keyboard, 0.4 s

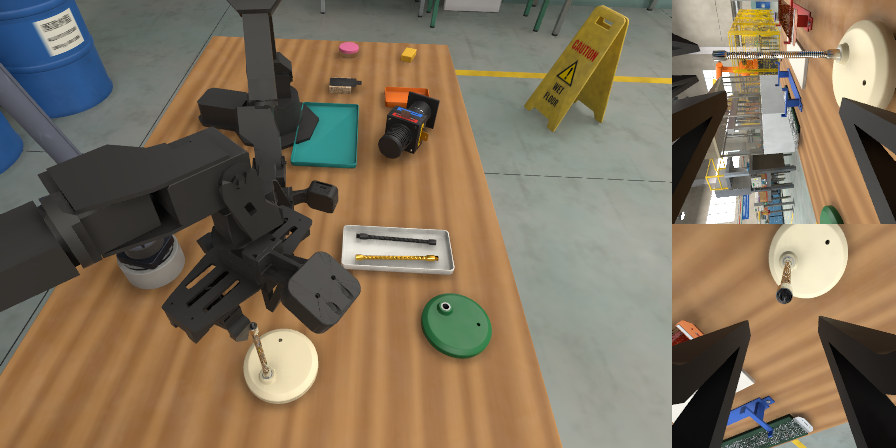R -80 386 207, 1 100 -6, 57 4 82, 40. L -94 478 342, 9 14 -99, 3 99 14, 66. Camera 585, 1 75 67, 100 -1 0

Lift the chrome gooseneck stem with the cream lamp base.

L> a13 f5 s1 k6 e2 j2
